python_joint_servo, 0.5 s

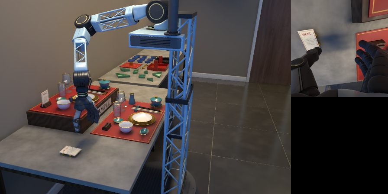R joints 3 100 54 111 66 -63 41, 397 371 121, 0 -2 -100, -23 -97 2, 109, tips 0 -67 176, 30 64 178, 0 64 178, -30 64 178. Torso joints 904. Base. Camera -301 1575 826, 25 -90 -37, -96 -27 2
arm.servo_j([0.053, 1.740, 0.942, 1.945, 1.153, -1.092, 0.710])
arm.gripper.move(0.109)
arm.move_thumb(0.000, -0.067, 0.176)
arm.move_index(0.030, 0.064, 0.178)
arm.move_middle(0.000, 0.064, 0.178)
arm.move_ring(-0.030, 0.064, 0.178)
torso.move(0.904)
base.move(0.000, 0.000, 0.000)

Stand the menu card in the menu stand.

arm.servo_j([-0.157, 1.797, 1.014, 1.573, 1.307, -1.049, 0.378])
torso.move(0.905)
